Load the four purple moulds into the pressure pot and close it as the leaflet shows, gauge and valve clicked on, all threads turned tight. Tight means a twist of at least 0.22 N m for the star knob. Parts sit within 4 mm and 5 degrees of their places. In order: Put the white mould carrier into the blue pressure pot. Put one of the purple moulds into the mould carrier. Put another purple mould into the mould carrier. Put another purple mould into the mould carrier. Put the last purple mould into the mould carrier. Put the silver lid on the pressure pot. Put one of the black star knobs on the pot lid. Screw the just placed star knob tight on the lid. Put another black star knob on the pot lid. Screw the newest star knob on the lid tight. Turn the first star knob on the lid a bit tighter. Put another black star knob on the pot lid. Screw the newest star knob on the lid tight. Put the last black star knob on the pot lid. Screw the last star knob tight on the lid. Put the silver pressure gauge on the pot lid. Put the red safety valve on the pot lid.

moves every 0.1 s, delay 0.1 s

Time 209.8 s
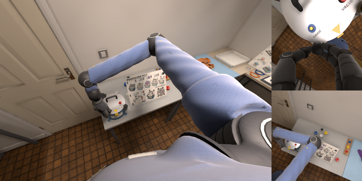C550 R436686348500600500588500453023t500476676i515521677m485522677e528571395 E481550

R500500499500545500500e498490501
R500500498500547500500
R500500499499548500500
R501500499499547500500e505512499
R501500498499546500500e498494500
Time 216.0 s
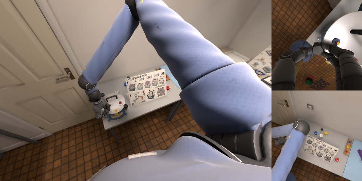C550 R436686348500600500545500589028t500475677i515525678m485525678e506525388 E481550

R499500499500526500500t500521491i500484494m500484494
R499500499500543500500t500520492
R499499499500550500500t500516494i500487496m500488496
R499499499500551500500t500520492i500485495m500486495e511519506
R499499500500552500500t500523490i500482494m500483494
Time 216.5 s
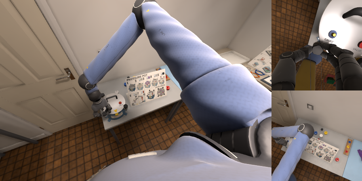C550 R436687348500600500584500554024t500476675i515523677m485522677e511534391 E481550

R500499499500552500500t500526488i500480493m500481493
R500499499500552500500e512520505
R500499500500552500500
R500499499500551500500
R501499499500551499500e510517504
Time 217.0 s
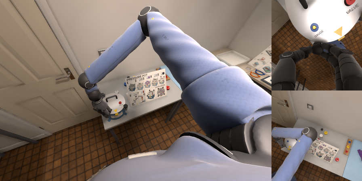C550 R436686348500600500589500455023t500477675i515522677m485521677e518545394 E481550

R501499499500551499500
R501499499500551500500
R501499498500550500500e510516503
R501499498500548500500e505510502
R501499498500546500500e502504501
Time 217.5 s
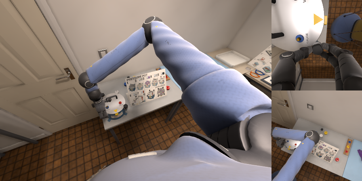C550 R436686349500600500518500402023t500476675i515522677m485521677e521552395 E481550

R501499498500546500500t500525489i500482493m500483493
R501499497500547500500
R501499497500549500500e507516501
R501499497499549500500
R501499497499549500500e506515500
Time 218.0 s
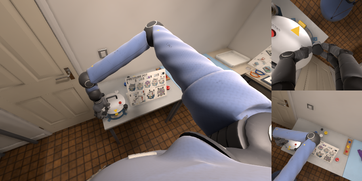C550 R436686349500600500443500418023t500477675i515523677m485522677e524557395 E481550

R500499497500549500500
R500499496500549500500
R500499496500549500500e506515500
R499499497499549500500t500525489i500481493m500481493e503512499
R499499497499549500500
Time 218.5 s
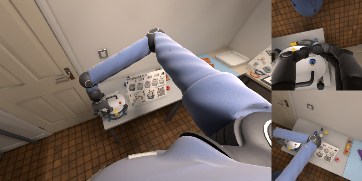C550 R437687348500600500400500493023t500477675i515523677m485522677e527565395 E481550

R499499497500550500500
R499499497500548500500e504513499
R498499497500533500500
R499499498500514500500
hold
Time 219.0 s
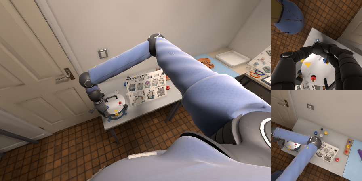C550 R437687348500600500428500570023t500477675i515523677m485522677e528571395 E481550

Rt500524490i500482493m500482493
Rt500517494i500487496m500487496
Rt500507497i500494498m500495498e499497500
R499499498500501500500t500499500i500501500m500501500e496491500
R499499498500500500500t500498500i500502500m500502500e499491501
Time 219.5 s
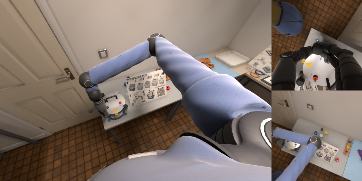C550 R437687348500600500429500570025t500476675i515524677m485523677e528571395 E481550

R499499498500498500500t500497500i500502500m500502500e500498500
R499499499500496500500t500497500i500503500m500503500e501500500
R499499499500492500500t500493500i500507500m500507500
R500499499500479500500t500494501m500508501
R500499499500463500500t500495501m500506501
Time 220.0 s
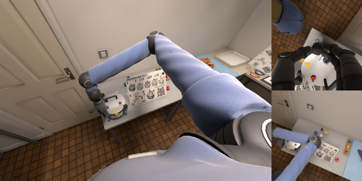C550 R436687348500600500422500563037t500470676i515529677m485528677e527568395 E481550

R500499500501453500500e498487501
R499499500501451500500
R499498499500451499500i500500501
R499498499500451499500e495485500
R499499500500451500500
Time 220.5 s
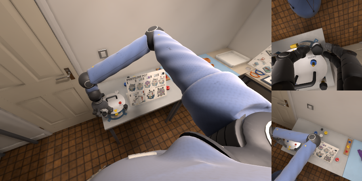C550 R437687348500600500403500474044t500467677i515533678m485533678e524560395 E481550

R499499500500451500500
R500499499500452500500
R499498499501452500500e494482500
R499499499500451500500
R499499499500450500500
